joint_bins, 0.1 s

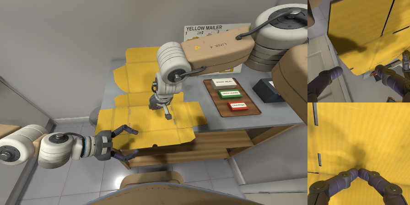R joints 102 2 -107 96 -70 -11 83, 428 -50 848, 32 7 -95, -20 98 0, 0, tips 0 -8 145, 0 5 146. L joints 79 49 -120 139 -4 -29 -52, 270 54 851, 23 -77 -59, 93 0 37, 52, tips 0 35 146, 0 -34 147. Torso joints 442. Base. Head -5 52. Camera 102 -4 1304, 62 -5 -79, -8 -100 0

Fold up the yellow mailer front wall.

128 128 128 128 128 128 128 0 128 128 128 128 128 128 128 128 128 128 128 128 128 106 128 128 128 128 128 128 128 128 128 128 128 128
